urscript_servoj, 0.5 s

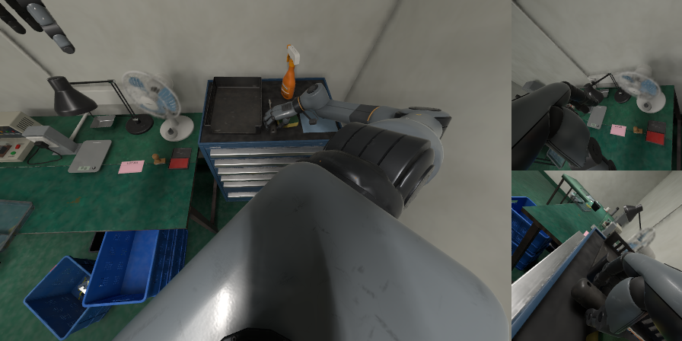R joints -25 68 -3 76 -43 49 73, 407 -508 988, 22 7 -97, 69 70 21, 28, tips 16 30 123, 26 74 124, 6 75 124, -15 72 121. L joints 114 41 -72 74 -97 88 -121, 573 -62 1451, 0 0 -100, -100 0 0, 96, tips 17 13 122, 29 -106 123, 6 -107 125, -18 -107 121. Torso joints 856. Camera 94 -48 1592, 32 -34 -88, -73 -68 0
servoj([-0.4335, 1.1799, -0.0591, 1.3229, -0.7459, 0.8549, 1.2675]) # right
rq_move(181) # right
set_thumb([0.016, 0.030, 0.123]) # right
set_index([0.026, 0.074, 0.124]) # right
set_middle([0.006, 0.075, 0.124]) # right
set_ring([-0.015, 0.072, 0.121]) # right
servoj([1.9952, 0.7081, -1.2643, 1.2921, -1.6852, 1.5272, -2.1188]) # left
rq_move(0) # left
set_thumb([0.017, 0.013, 0.122]) # left
set_index([0.029, -0.106, 0.123]) # left
set_middle([0.006, -0.107, 0.125]) # left
set_ring([-0.018, -0.107, 0.121]) # left
set_torso([0.856])

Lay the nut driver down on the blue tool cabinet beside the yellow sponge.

servoj([-0.4111, 1.1626, -0.0797, 1.3036, -0.7519, 0.8490, 1.2518]) # right
rq_move(220) # right
set_thumb([0.019, 0.060, 0.110]) # right
set_index([0.025, 0.058, 0.121]) # right
set_middle([0.006, 0.066, 0.122]) # right
set_ring([-0.015, 0.068, 0.120]) # right
